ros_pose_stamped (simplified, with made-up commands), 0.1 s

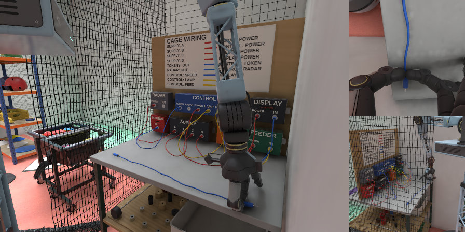R 607 -103 3, 13 -7 -99, 83 55 7, 0, tips 0 -15 157, 30 117 163, 0 7 158, -30 117 164. Base. Camera 228 -478 390, 38 90 -22, 92 -39 0
pose: {position: {x: 0.6073, y: -0.1026, z: 0.0035}, orientation: {x: 0.475, y: 0.877, z: -0.001, w: 0.076}}
gripper: {position: 0.0000}
thumb: {thumb_x: 0.0000, thumb_y: -0.0146, thumb_z: 0.1565}
index: {index_x: 0.0303, index_y: 0.1167, index_z: 0.1634}
middle: {middle_x: 0.0000, middle_y: 0.0075, middle_z: 0.1580}
ring: {ring_x: -0.0303, ring_y: 0.1168, ring_z: 0.1639}
base: {forward: 0.0000, left: 0.0000, turn_left: 0.000}

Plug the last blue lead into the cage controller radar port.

pose: {position: {x: 0.6004, y: -0.0928, z: 0.0233}, orientation: {x: 0.475, y: 0.877, z: -0.001, w: 0.077}}
thumb: {thumb_x: 0.0000, thumb_y: -0.0056, thumb_z: 0.1525}
index: {index_x: 0.0303, index_y: 0.1087, index_z: 0.1684}
middle: {middle_x: 0.0000, middle_y: -0.0055, middle_z: 0.1510}
ring: {ring_x: -0.0303, ring_y: 0.1098, ring_z: 0.1689}
